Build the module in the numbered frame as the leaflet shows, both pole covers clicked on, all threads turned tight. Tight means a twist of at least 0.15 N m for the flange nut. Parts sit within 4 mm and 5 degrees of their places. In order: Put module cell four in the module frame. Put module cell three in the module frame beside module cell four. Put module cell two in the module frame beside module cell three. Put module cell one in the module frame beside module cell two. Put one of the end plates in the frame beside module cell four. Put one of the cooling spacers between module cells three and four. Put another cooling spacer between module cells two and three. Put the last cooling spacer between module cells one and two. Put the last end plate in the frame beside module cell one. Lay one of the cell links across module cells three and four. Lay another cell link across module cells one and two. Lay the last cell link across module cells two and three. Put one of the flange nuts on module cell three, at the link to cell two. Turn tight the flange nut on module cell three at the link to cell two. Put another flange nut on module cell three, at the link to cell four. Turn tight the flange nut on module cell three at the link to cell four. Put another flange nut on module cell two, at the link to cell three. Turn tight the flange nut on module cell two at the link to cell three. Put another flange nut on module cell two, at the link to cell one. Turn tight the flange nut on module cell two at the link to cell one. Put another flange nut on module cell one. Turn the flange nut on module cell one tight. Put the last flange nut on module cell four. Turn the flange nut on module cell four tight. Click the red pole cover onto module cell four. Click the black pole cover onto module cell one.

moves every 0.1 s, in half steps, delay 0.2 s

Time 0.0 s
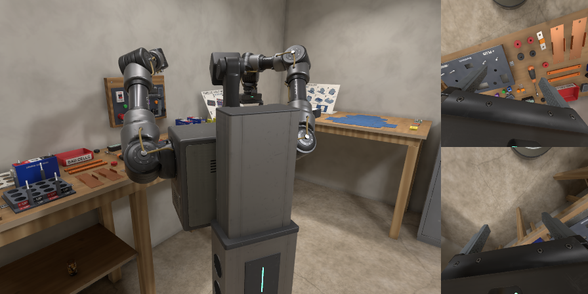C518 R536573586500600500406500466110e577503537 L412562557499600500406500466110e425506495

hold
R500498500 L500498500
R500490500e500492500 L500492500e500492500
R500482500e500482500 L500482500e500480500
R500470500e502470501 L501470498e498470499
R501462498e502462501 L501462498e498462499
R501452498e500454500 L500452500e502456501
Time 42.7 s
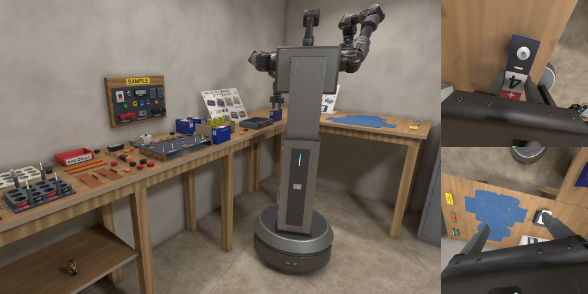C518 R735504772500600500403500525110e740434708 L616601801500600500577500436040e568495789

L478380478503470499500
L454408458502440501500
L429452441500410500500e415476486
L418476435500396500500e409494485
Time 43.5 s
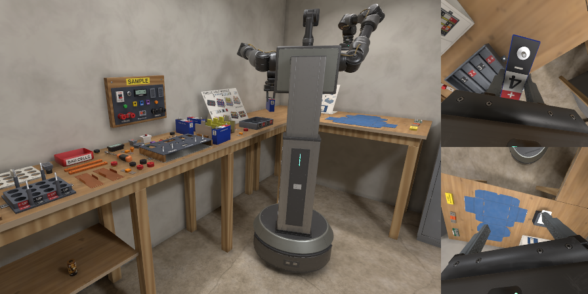C518 R734504772500600500403500525110e741434708 L597579786500600501598500521040e543482784

L435512442498414499500e438514477
L452530459498436499500e460526486
L472544478497464501500e484536498
L490546492e498532506
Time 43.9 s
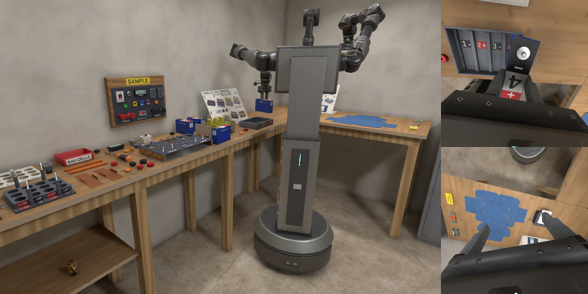C518 R735504771500600500403500525110e741433708 L584582775500600501570499572040e530485780

L499528497
L503508499
hold
hold
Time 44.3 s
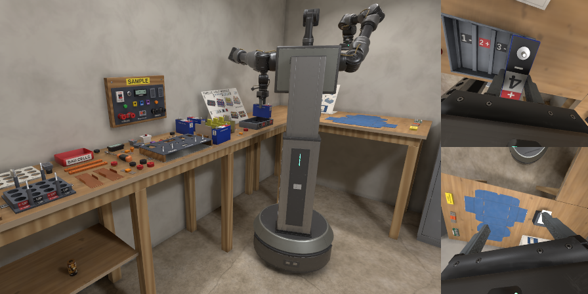C518 R735504772500600500403500525110e741433708 L582589774500600500565501576040e530491781

hold
hold
hold
hold
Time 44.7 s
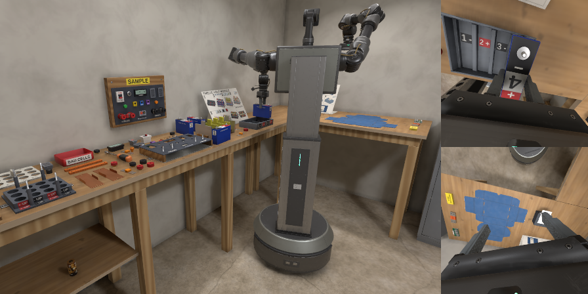C518 R735504772500600500403500525110e741433708 L582589774500600500565500576040e530491781

hold
hold
hold
L501492498
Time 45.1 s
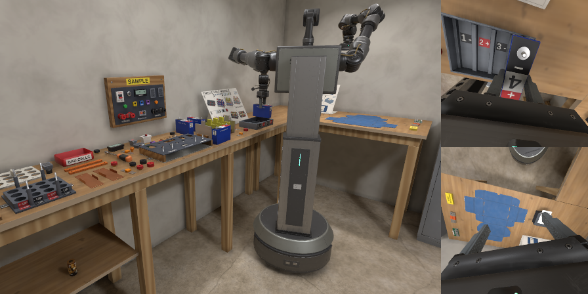C518 R735504772500600500403500525110e741433708 L582589774500600500565500576040e530491781

hold
L501490496
hold
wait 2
L506500502503500503500
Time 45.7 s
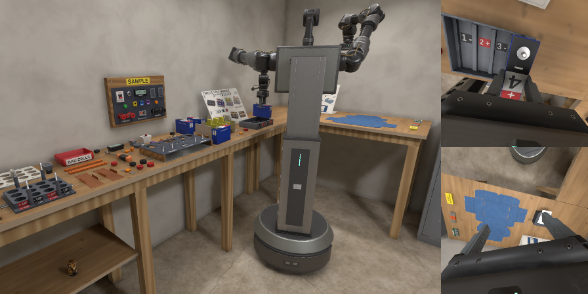C518 R735504772500600500403500525110e741433708 L583589773500600500565500576040e530490781

L509506504507500505500
L509510504507500505500
L504506500
L503502497
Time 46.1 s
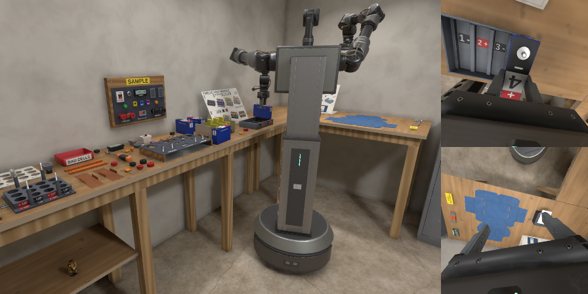C518 R735504772500600500403500525110e741433708 L584591774498600503565499576040e534492782

L503498493
L504496495
hold
L503498499
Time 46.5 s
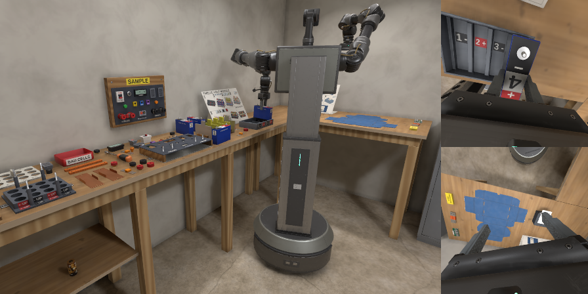C518 R735504772500600500403500525110e741433708 L584592774497600503565499576040e535493783

L500506500
L497520501497500497500
L495532502496500494500
L497530501
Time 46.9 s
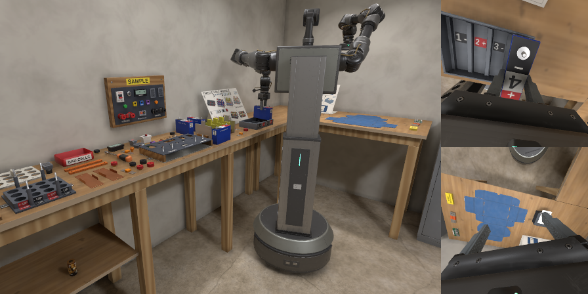C518 R735504771500600500403500525110e741433708 L584595774498600503565499576040e534495783

L498526499497500497500
L501518498
L501510498
hold
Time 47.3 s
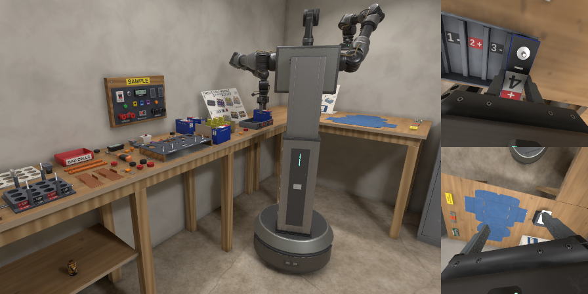C518 R735504772500600500403500525110e741433708 L583601774501600500565500576040e532501782

hold
hold
hold
hold
L501500498500500500510
